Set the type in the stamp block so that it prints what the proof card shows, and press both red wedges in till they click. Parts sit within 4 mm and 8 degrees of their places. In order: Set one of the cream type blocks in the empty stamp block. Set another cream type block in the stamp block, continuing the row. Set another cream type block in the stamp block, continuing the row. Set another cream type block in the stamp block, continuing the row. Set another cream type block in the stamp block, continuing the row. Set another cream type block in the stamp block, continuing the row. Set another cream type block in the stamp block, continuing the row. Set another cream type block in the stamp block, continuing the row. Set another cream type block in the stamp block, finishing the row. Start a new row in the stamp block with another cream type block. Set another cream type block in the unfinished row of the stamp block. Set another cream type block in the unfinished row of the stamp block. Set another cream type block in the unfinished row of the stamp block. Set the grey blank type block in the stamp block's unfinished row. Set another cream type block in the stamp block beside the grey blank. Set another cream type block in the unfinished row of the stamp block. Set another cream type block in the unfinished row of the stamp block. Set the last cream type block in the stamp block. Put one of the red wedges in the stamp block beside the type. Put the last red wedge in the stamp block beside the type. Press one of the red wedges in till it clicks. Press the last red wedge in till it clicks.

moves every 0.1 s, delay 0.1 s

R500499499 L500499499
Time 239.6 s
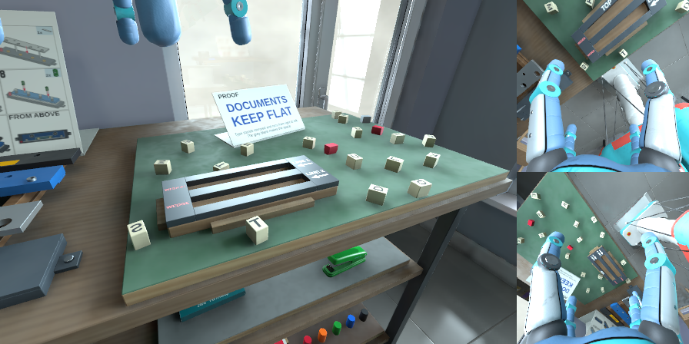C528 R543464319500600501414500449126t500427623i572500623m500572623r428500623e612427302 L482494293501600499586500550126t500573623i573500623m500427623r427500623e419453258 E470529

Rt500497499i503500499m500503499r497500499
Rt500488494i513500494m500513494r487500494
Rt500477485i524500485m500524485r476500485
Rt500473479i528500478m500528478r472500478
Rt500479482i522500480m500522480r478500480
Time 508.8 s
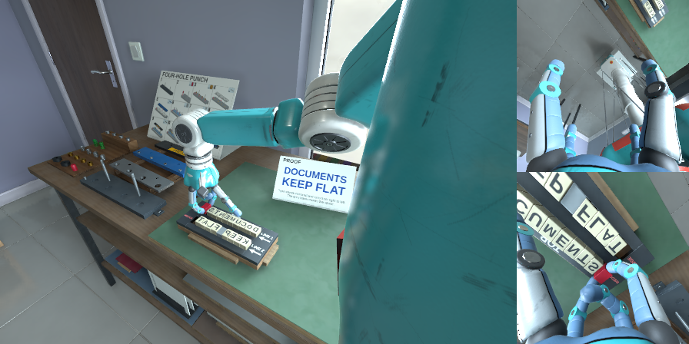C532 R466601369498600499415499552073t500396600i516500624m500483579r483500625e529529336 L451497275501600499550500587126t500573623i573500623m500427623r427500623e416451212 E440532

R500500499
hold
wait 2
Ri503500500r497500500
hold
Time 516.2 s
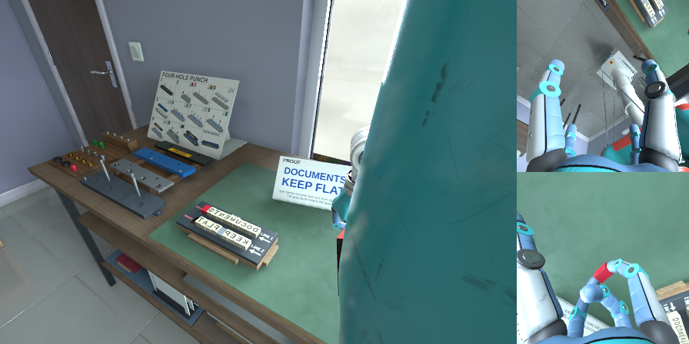C532 R545598342498600501405498532073t500396600i517500625m500483579r485500624e606515316 L451497275501600500550500587126t500573623i573500623m500427623r427500623e416451212 E440532

R435492514500505500500
R435493514500505501500
R435493514500505501500
R435493514500506500500
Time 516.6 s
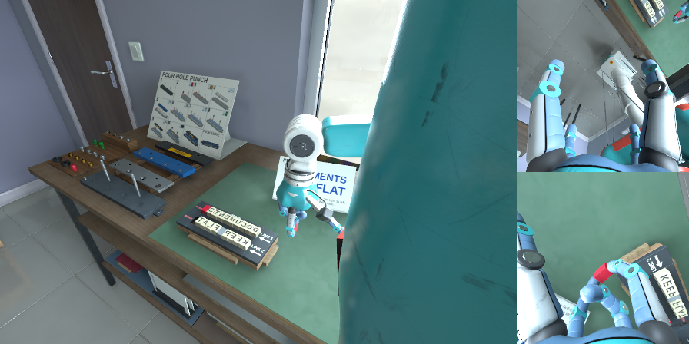C532 R517595348498600500408498539073t500396600i517500625m500483579r485500624e585528326 L451497275501600500550500587126t500573623i573500623m500427623r427500623e416451212 E440532

R435494514500506500500
R435496513501505500500
R436497513501505500500
R441498512500505500500
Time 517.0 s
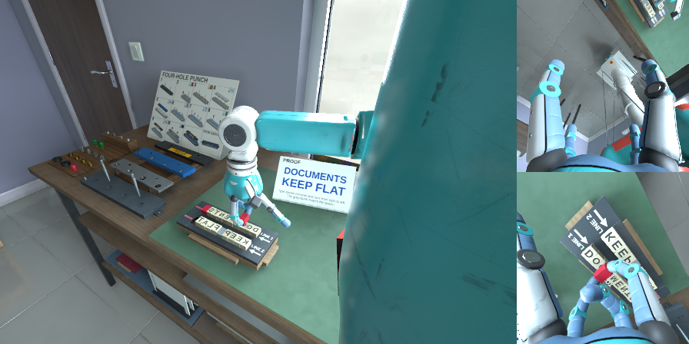C532 R488594353498600500411498546073t500396600i517500625m500483579r485500624e558534332 L451497275501600500550500587126t500573623i573500623m500427623r427500623e416451212 E440532

R447499511500504501500
R457501509501503501500
R468503507501502501500
R481503504500502500500
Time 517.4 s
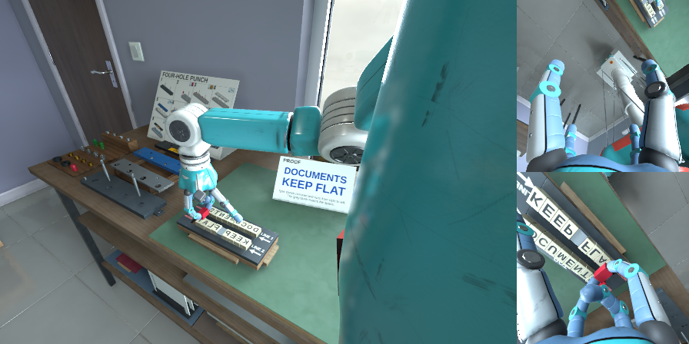C532 R465594358498600500414499552073t500396600i517500625m500483579r485500624e534532333 L451497275501600499550500587126t500573623i573500623m500427623r427500623e416451212 E440532

R492503501
R498501500
hold
hold
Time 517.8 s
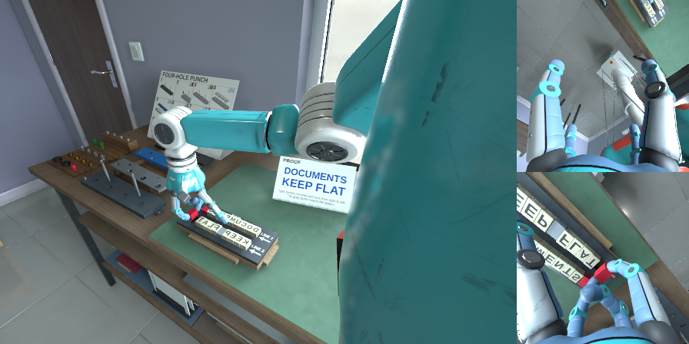C532 R460596359498600499415499553073t500396600i517500625m500483579r485500624e527531332 L451497275501600499550500587126t500573623i573500623m500427623r427500623e416451212 E440532

hold
R502502499
R503505499
R503507500500499500500
R502506502
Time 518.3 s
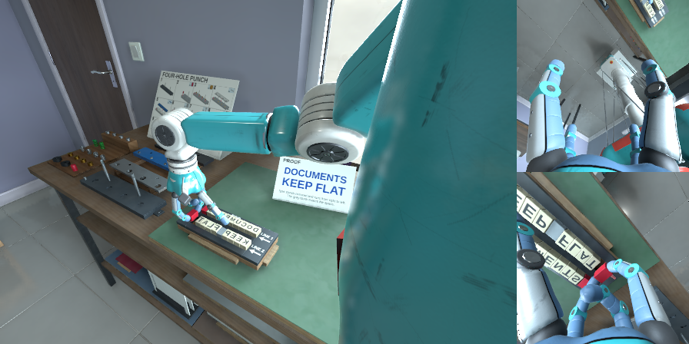C532 R460598359498600499415499553073t500396600i517500625m500483579r485500624e527531332 L451497275501600499550500587126t500573623i573500623m500427623r427500623e416451212 E440532

R502505503
R502504502
R502504501
R501503500
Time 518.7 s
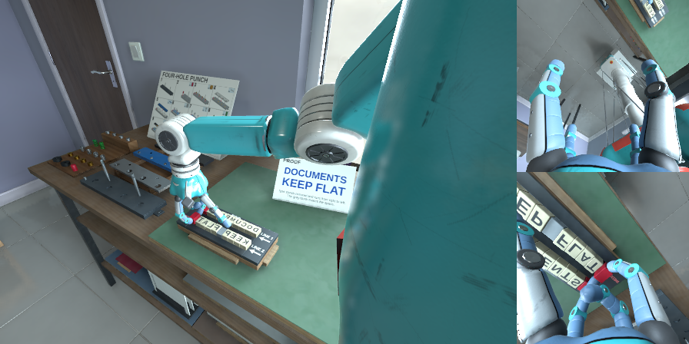C532 R461601360498600499415499552073t500396600i517500625m500483579r485500624e527532332 L451497275501600499550500587126t500573623i573500623m500427623r427500623e416451212 E440532

hold
R500499499
hold
hold
Ri502500500r497500500
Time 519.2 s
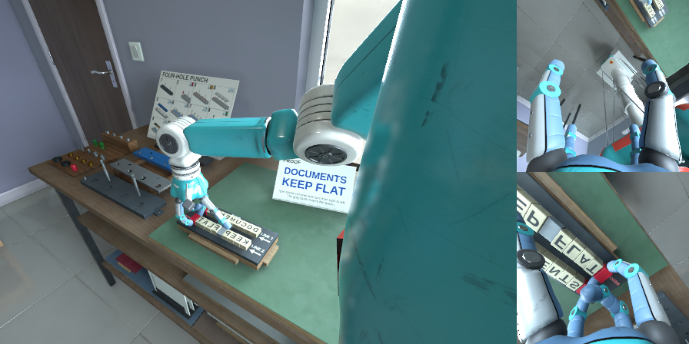C532 R461602359498600499415499552073t500396600i517500625m500483579r485500624e526532331 L451497275501600499550500587126t500573623i573500623m500427623r427500623e416451212 E440532

Ri503500500
hold
Rr497500500
hold
Ri502500500r497500500
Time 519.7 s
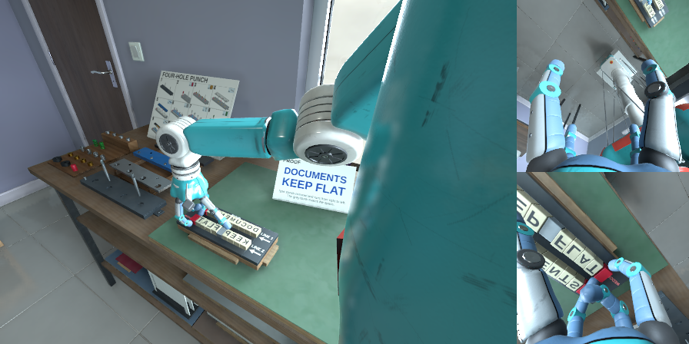C532 R461602359498600499415499552073t500396600i520500625m500483579r481500624e526532331 L451497275501600499550500587126t500573623i573500623m500427623r427500623e416451212 E440532

Ri502500500r497500500
Ri503500500
Ri502500499r499500499
Ri501500499r498500499
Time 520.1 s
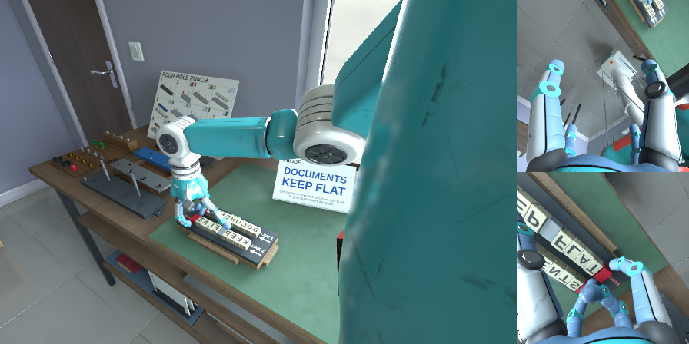C532 R461602359498600499415499552073t500396600i522500625m500483579r479500624e526532331 L451497275501600499550500587126t500573623i573500623m500427623r427500623e416451212 E440532

Ri500500499
Ri499500499r499500500
R501498500
R501494500r500500501
